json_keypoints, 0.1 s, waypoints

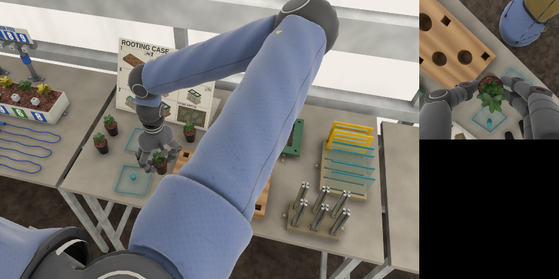R 617 5 139, 0 0 -100, -64 77 0, 41, tips 0 -31 176, 15 32 178, -15 33 178. Base. Camera 31 -343 1111, 59 17 -79, 27 -96 -1
{"arm": {"points": [617.0, 4.2, 259.0, 636.1, -18.8, 138.8, 597.1, 27.9, 139.1], "thumb": [0.0, -31.0, 176.4], "index": [15.2, 32.2, 178.1], "middle": [-15.2, 32.5, 178.1]}, "base": [0.0, 0.0, 0.000]}

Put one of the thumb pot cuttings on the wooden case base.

{"arm": {"points": [622.0, -97.9, 261.8, 635.7, -116.2, 141.7, 607.4, -79.2, 141.9], "thumb": [0.0, -23.1, 174.9], "index": [15.2, 25.8, 176.9], "middle": [-15.2, 26.1, 176.9]}, "base": [0.1, 0.4, 0.000]}
